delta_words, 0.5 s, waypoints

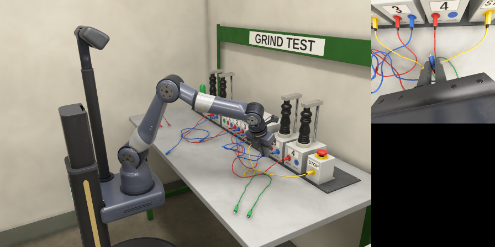R 303 617 1182, 30 91 30, 67 2 -74, 11. Base. Camera 1581, -2 37 93, 100 5 0

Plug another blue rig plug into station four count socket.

R right 93 down 53 near 2 tipnear 1 cw 17 close 11 B500500500
